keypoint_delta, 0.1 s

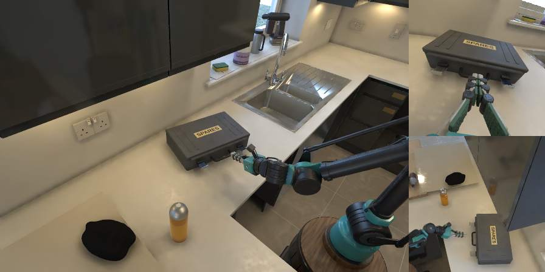R 181 753 766, -48 44 76, 85 1 53, 0. Camera 864, 4 64 76, 100 -6 0

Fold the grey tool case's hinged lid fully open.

R489525512500497502500496503
